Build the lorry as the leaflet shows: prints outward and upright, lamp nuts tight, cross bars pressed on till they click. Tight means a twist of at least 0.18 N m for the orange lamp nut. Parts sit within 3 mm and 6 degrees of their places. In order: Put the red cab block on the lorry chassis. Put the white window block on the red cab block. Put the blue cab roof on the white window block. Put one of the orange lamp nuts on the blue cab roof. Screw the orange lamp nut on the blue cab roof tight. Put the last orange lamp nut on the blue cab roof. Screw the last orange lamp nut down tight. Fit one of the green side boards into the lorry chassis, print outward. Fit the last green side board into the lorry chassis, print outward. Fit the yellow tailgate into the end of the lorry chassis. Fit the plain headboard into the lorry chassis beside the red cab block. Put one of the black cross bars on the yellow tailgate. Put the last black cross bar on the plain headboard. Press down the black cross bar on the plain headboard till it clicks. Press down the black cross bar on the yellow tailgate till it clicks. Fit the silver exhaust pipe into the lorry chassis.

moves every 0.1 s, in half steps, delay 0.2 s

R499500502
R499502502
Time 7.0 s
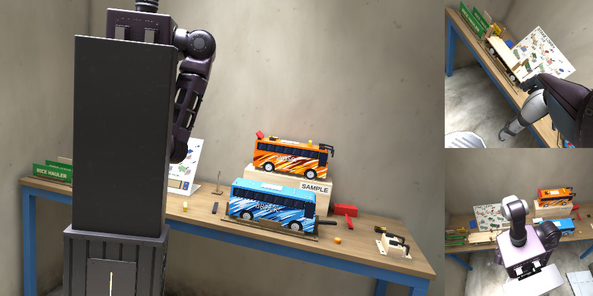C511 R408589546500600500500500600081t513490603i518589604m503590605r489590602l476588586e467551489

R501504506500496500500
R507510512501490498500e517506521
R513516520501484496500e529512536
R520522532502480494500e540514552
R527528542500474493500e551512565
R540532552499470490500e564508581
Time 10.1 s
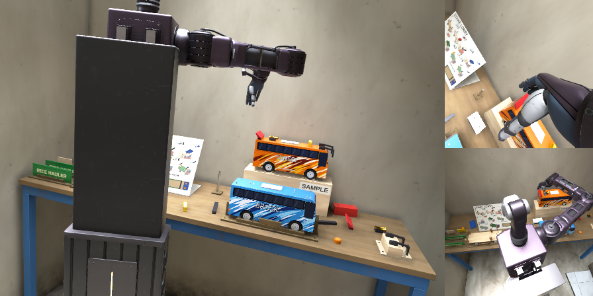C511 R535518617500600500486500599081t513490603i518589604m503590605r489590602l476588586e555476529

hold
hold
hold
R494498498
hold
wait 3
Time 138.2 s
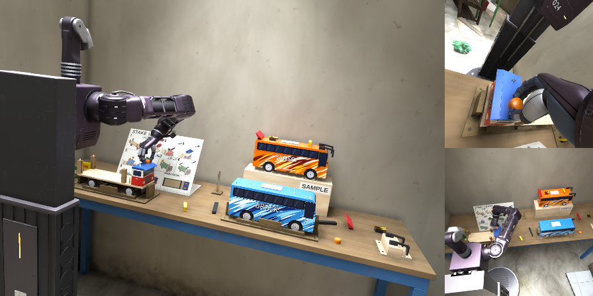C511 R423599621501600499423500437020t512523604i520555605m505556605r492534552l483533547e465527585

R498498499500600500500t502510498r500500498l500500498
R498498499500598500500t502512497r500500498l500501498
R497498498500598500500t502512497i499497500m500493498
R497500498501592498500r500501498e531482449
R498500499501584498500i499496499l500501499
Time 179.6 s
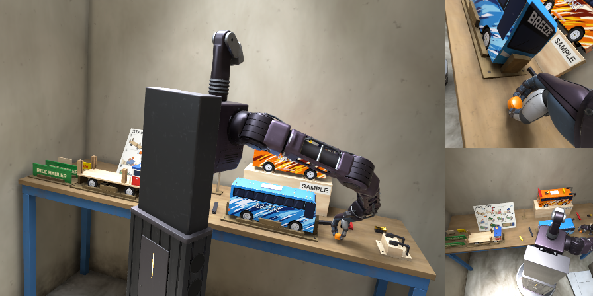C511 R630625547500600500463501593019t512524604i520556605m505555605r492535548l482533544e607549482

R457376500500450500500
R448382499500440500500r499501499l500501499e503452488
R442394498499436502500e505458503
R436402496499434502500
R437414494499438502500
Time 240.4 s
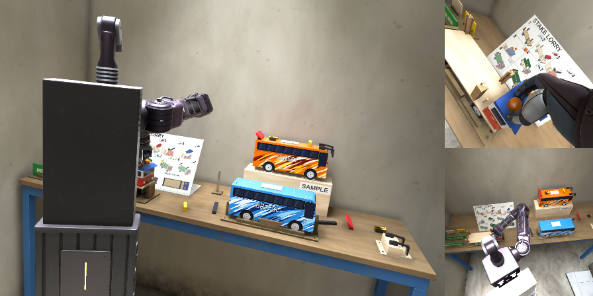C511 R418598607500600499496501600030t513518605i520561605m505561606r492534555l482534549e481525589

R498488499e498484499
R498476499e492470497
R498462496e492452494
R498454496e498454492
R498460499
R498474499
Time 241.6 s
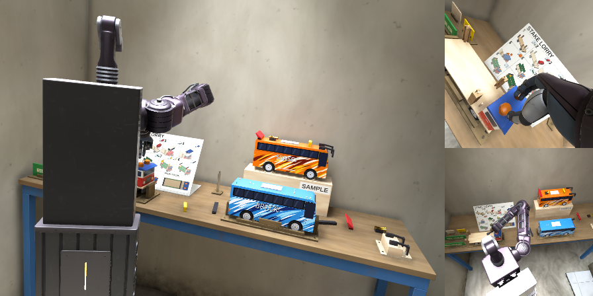C511 R418588607500600499496501600030t513518604i520561605m506561606r492534555l482534549e481514587

R489492495500482500500t501515497i500494499m499492498r500500499l501499500
R479486491500464500500t500505499i500498500m500497499r500499500l501499501
R473482487501450498500t501515496i499492499m499492498r500500498l500500499e517484489
R469480485500442500500t499493502i500501501m500502501r500500501l500500501e516478487
R467482485500438500500e513478487
R466484487500436500500e512482489
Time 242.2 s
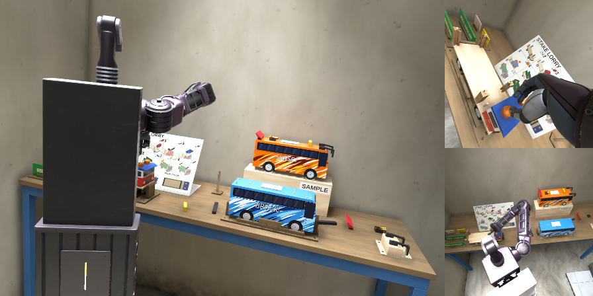C511 R414585604501600500464501593011t513531602i519555605m505554604r492534554l482533549e483511585

R464486486500436500500e506484492
R465490484499436502500e505496496
R465494484499436502500e500496500
R467496485500436500500e495504504
R467500485500436500500e488506507
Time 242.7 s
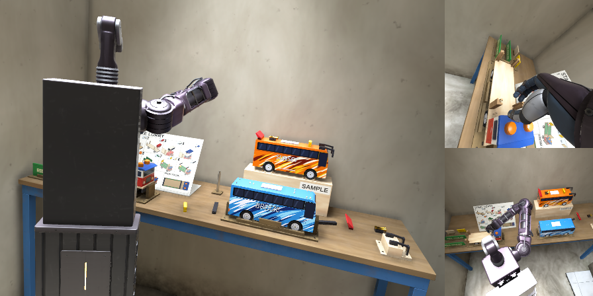C511 R405582601500600499420501560025t512521605i520558606m505558605r492534556l482533550e484508584

R465502484500434500500e485518512
R464504486502436501500e480524516
R468506486502444501500e482530517
R474506488500454500500
R481506490500466500500
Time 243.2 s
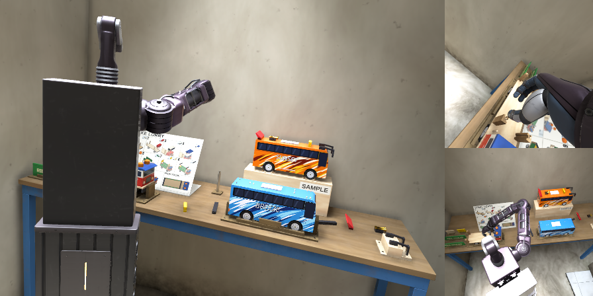C511 R397583599501600500401501515025t512521605i520558606m505558605r492534556l482533550e480512587

R488504492500478500500
hold
R498500496500496500500
hold
hold
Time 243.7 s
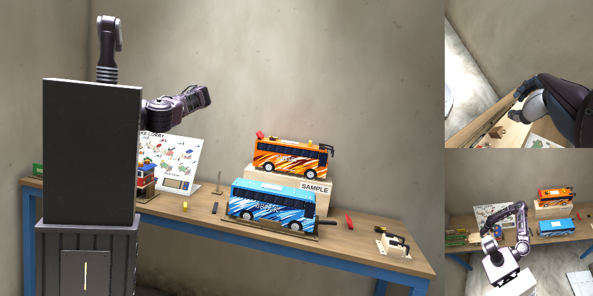C511 R394584597500600500400500493025t512521605i520558606m505558605r492534556l482533550e478517589

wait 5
R498500499 B502502500
B507507500
R498500499 B516515499
B525523499
B533530499
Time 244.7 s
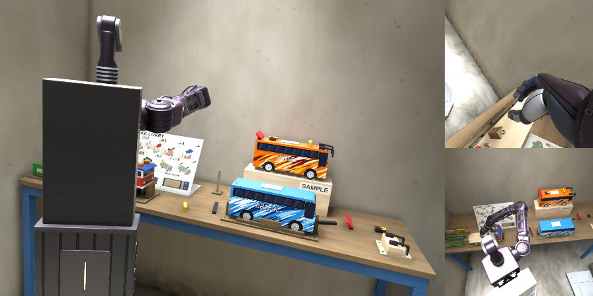C511 R392583599500600500400500493025t512521605i520558606m505558605r492534556l482533550e475517591

B538536499
B544542498
B547545498
B550547498
B551548498
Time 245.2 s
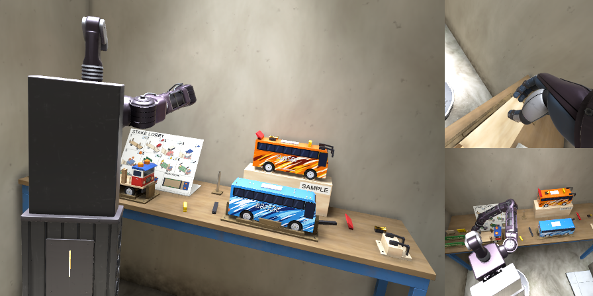C511 R370584616500600500400500494025t512521605i520558606m505558605r492534556l482533550e454517608

B550547498
B548546498
B544542498
B539537498
B533531499
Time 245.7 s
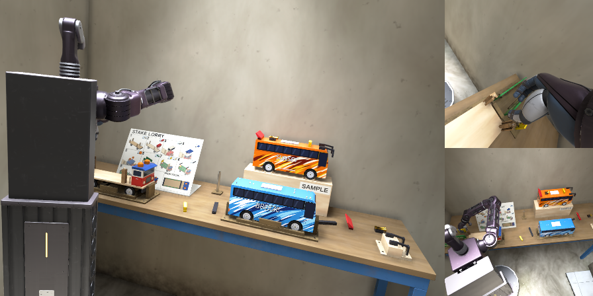C511 R343584638501600500400501494025t512521605i520558606m505558605r492534556l482533550e427517628

B525524499
B517516499
B509508499
hold
hold
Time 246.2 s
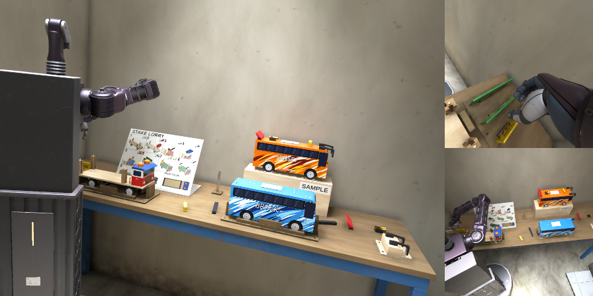C511 R331584648501600500400501495025t512521605i520558606m505558605r492534556l482533550e415517638

hold
hold
hold
hold
hold
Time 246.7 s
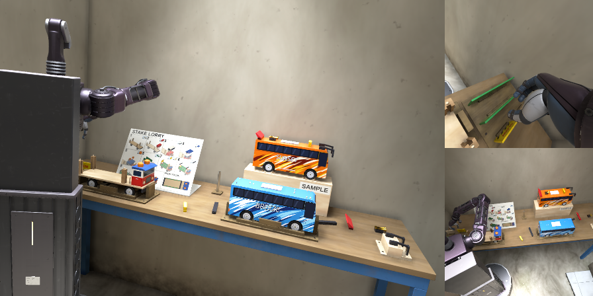C511 R331584648500600500400500495025t512521605i520558606m505558605r492534556l482533550e415517638

R494504494500492500500
R486510488500482500500
R476522482500466500500
R467530478500452500500
R460538476500444500500
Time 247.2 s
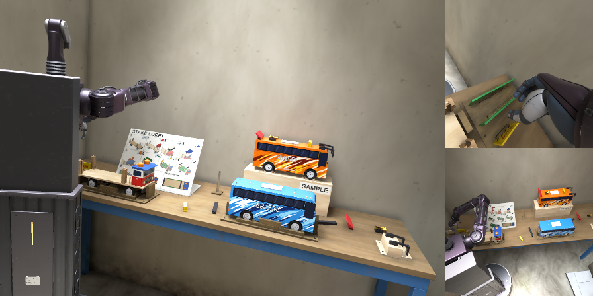C511 R330585646500600500401500487025t512521605i520558606m505558605r492534556l482533550e412521640

R455540478500440500500
R454542479502438501500e427550516
R452542478501436503500e419548511
R451542480500436500500
R448542480500438500500
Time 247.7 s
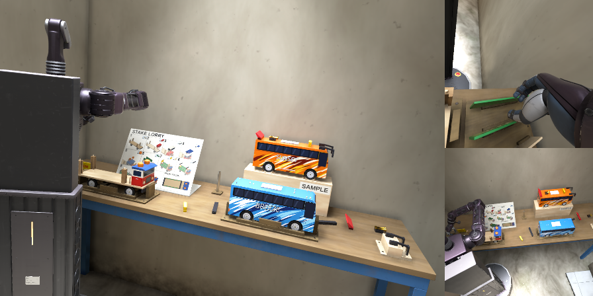C511 R320595641500600500420501440025t512521605i520558606m505558605r492534556l482533550e396535644

R446548481502438501500
R447546482502440501500
R455550485502450501500
R466552490500464500500
R483544493500482500500
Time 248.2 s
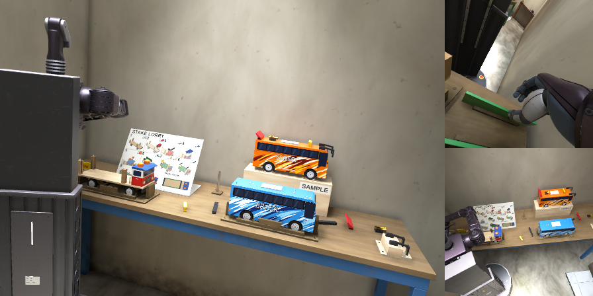C511 R307607637500600500462500408025t512521605i520558606m505558605r492534556l482533550e372547642

R493530496
R501514498
R500504500502500501500
hold
hold
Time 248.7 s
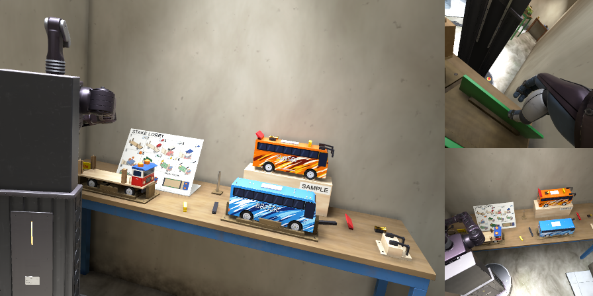C511 R304615636500600499473499404025t512521605i520558606m505558605r492534556l482533550e366551639

R499500497
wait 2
R497512501501500498500
R494528501
R494546498
R496554499
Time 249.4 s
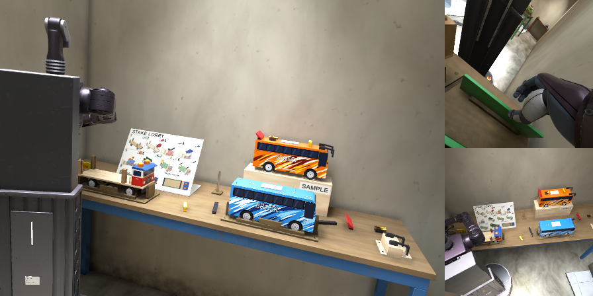C511 R303617636500600500473500404025t512521605i520558606m505558605r492534556l482533550e365553638

R498546499
R500532500
R499516497
hold
R499500497
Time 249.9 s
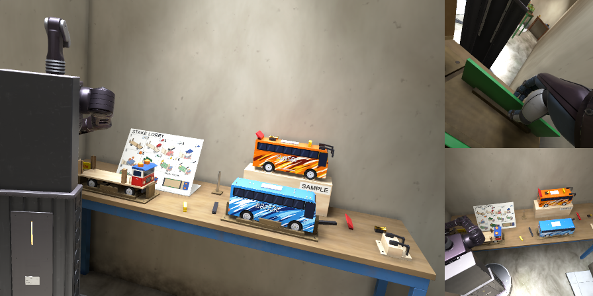C511 R303627637500600500473500404025t512521605i520558606m505558605r492534556l482533550e361559635

Rt501507500i500494500m500495500
hold
Rt500507500i500494500m500495500
Rt500506500i500494500m500495500
Rt500505500i500494500m500495500
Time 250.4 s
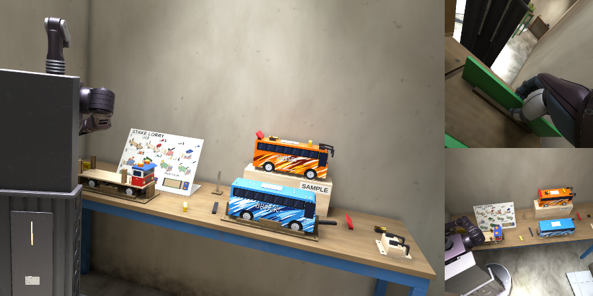C511 R303628637500600500473500404015t513526605i520553606m505554605r492534556l482533550e362559635

Rt500505500i500494500m500495500
Rt500506500i500493500m500495500
Rt500502500i500497500m500495500
Rt500503499i500497499m500499500
Rt500508497i499495497m500498498r500500499l500500499
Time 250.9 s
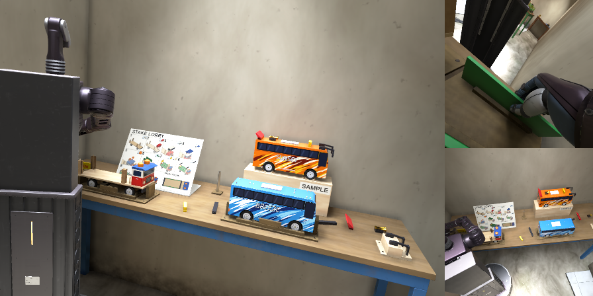C511 R303627637500600500473500404003t513531606i520547607m505547606r492534556l482533550e362559635

Rt501515495i499495498m500497498r500500497l500500498
Ri499496498m500497498l501500498
Rt501513496i499496498l501500498
Ri499496498r500500498l501500498
hold
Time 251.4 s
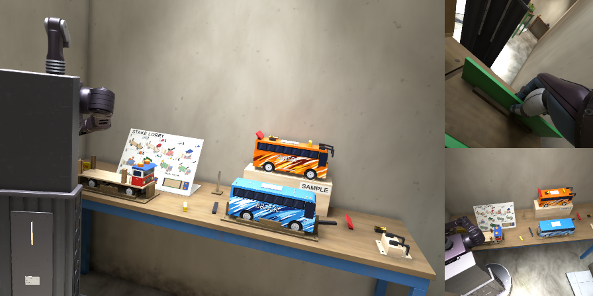C511 R303627637500600500473500404002t512531605i520544606m505545605r492534552l483533547e362559635

hold
R498486499i499496498r500500498l500500498
R500472500
R501454498e515468517
R504438498i499496498r500500498l500500498
R513418499500498500500e530440527
R527402499500494500500e537414531
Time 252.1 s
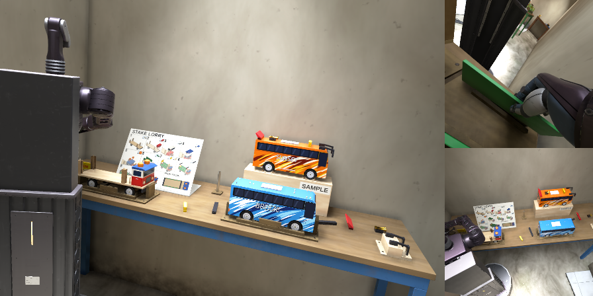C511 R303619637500600500473501404002t511531605i520543606m505547605r492534550l482533545e364554638

R548396500500490500500t504513496i499498499r500501499l500501499e554402531
R569400500500486500500e564410526
R588412498500484500500e579416518
R599424496500482500500
R608436489499482502500i500497498r499501499l500501499e591420500
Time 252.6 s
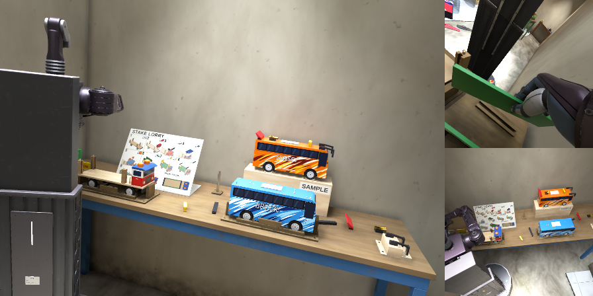C511 R316595637499600501482501402002t512531605i519544606m505547605r492534548l482534543e379532644

R612446483497484501500e598440493
R616458473497488501500
R613472459
R611488444500504500500e617488467
R604498432500512500500e620490457
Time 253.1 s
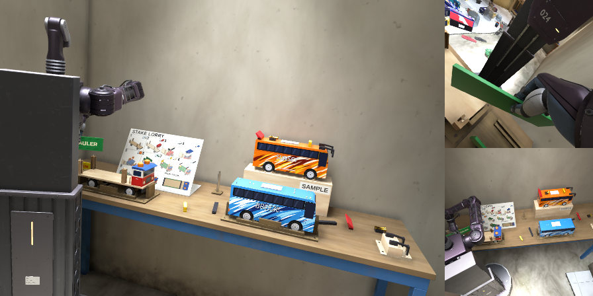C511 R341583633498600501493500400002t512531605i520543606m505547605r491535547l482535542e405520642

R599504429499520502500e620498445
R592510436499524502500e619508435
R574520450499522502500t505513495i499498498m499496498r500501500e591516442
R552530465500516500500
R525530483
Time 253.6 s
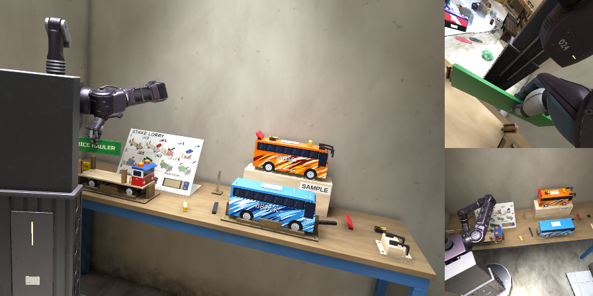C511 R368585616496600501477500403002t512531605i520543606m505547605r491535547l482535542e433520628

R509526494498504499500
R498514499
hold
R498500499
hold
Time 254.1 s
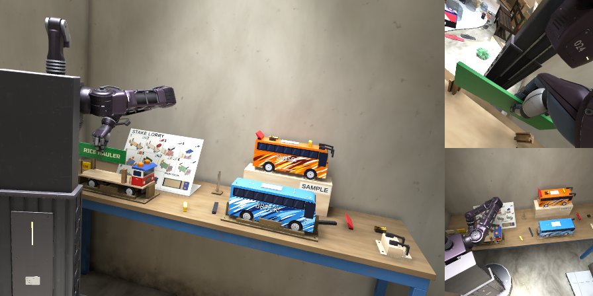C511 R372590614496600501473500404002t512531605i520544606m505546605r491536547l482535542e437523625

hold
R497502501501504498500
R497504501501508498500
R496508502501514498500
R494510501501516498500
R496510499499516497500
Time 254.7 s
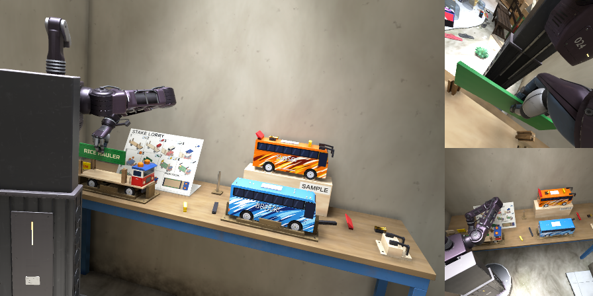C511 R372591614497600502467501406002t513531605i520544606m505546605r491536547l482535542e438523625

R498506499498510499500
hold
R498500499500502500500
hold
hold
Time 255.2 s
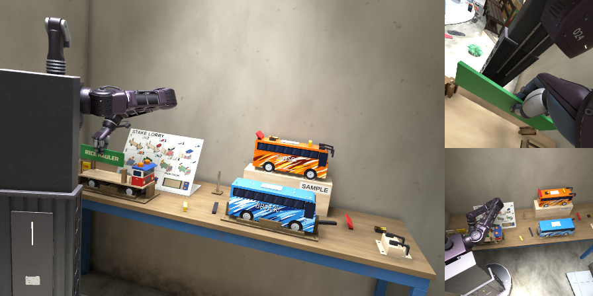C511 R372592614498600501461500408002t513531605i520544606m505546605r491536547l482535542e438524624

hold
R497502501500498500500
R497504501
R497504501
R498504499
R499504497
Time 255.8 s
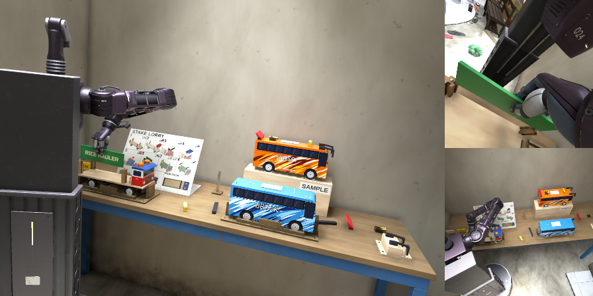C511 R371593615498600501461500408002t513531605i520544606m505546605r491536547l482535542e438525625

R499506497500502500500
R498506499t503513496i499496498m500497499
R498506499500500500500
R499504497
R501504498
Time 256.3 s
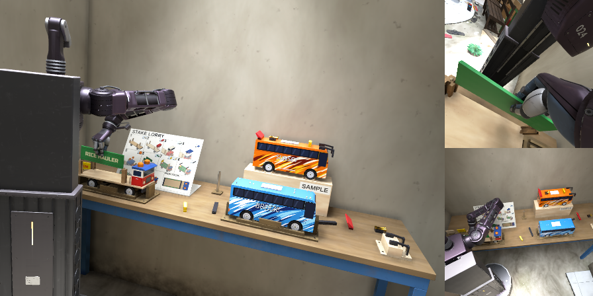C511 R372595615498600501461500408002t512531605i520544606m505547605r491536547l482535542e438526625

R502504497
hold
R499502497
R498502499499498497500
R497502498
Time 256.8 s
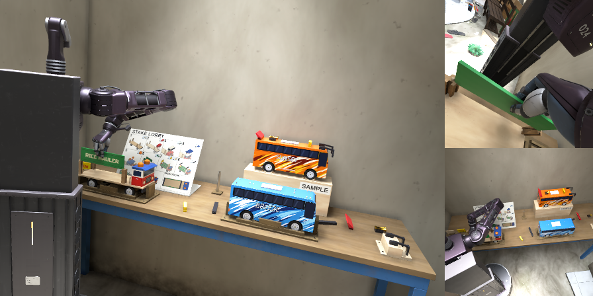C511 R372596614498600501461500408002t512531605i520544606m505547605r491536547l482535542e439526625

R497502498499500497500
R497504498499500497500
R496504499499500494500
hold
R497502501499500497500
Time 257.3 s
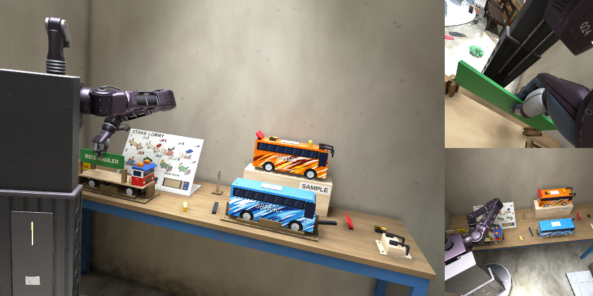C511 R372597614501600500462500408002t512531605i520544606m505547605r491536547l482535542e437526626

R497502501
hold
hold
hold
R497510498e495496504
R497524498e494506506
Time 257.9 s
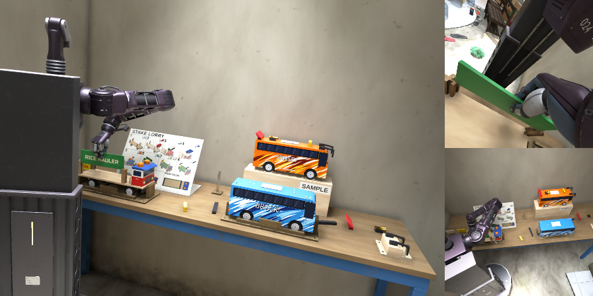C511 R371597614502600500462500408002t512531605i520544606m505547605r491536547l482535542e436527627

R496536499e493516507
R497544501
R498544499
R499542497
R498532499
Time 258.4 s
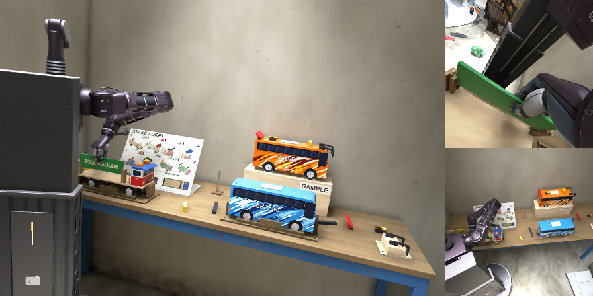C511 R371606614502600499462500408002t513531605i520544606m505547605r491536547l482535542e433531629

R498522499
R498512499
R498508499
hold
hold
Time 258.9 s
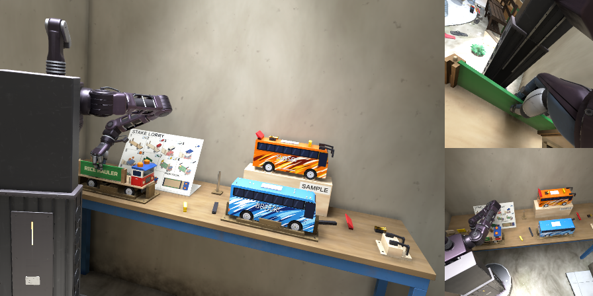C511 R371612614502600499462500408002t513531605i520544606m505547605r491536547l482535542e432534630

hold
Rt502507498i499498499m500498499
Rt500499500i500501500m500499500
Rt500498500i500502501m500502500
Rt500496500i500505501m500505500
Rt500491500i500513500m500511500r500500501l500500501
Rt500492499i499513499m500509500r500500503l500498504
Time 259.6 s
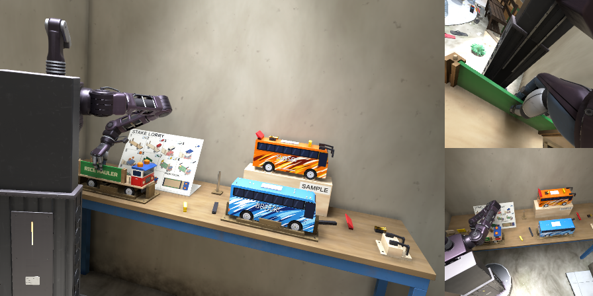C511 R371612614502600500462500408005t512529605i520545606m505548605r491536547l482535542e432534630

Rt500496499i500508498m500504500r500498505l500499503
Rt500500499i500502499r500499503l501498505
Rr500497504
Ri500499500r500499503l501499503
R498494499
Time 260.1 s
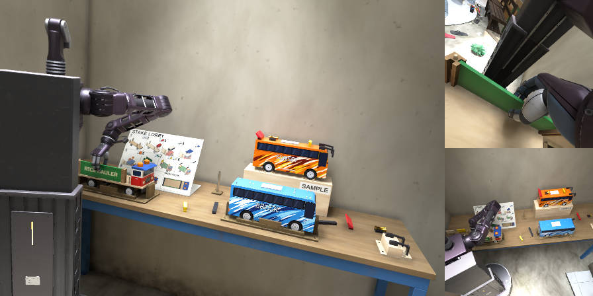C511 R371612614502600500462500408021t512523604i520556605m505556605r491534552l482533548e432534630

R498482499l500500501
R498466499r500500501l500500501
R499452497r500500501e512470493
R499452497
R497462498
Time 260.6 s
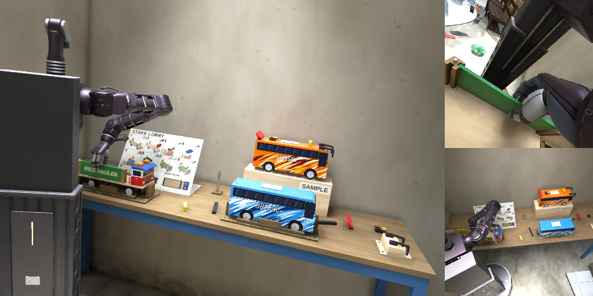C511 R371606615502600500462500408020t512523604i520556605m505556605r492533555l482532550e434531629

R498480499
R498492499
R498498499
hold
hold
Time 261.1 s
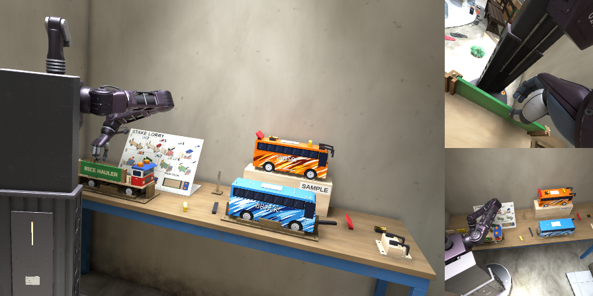C511 R371600614502600500462500408020t512523604i520556605m505556605r492534555l482532550e435528628

hold
R492494504500508500500t500498500i500502500m500502500
R485488512500518500500
R474478526500534500500
R461470537500548500500
R454468544500558500500e502482497
R453472546502560501500e498478499
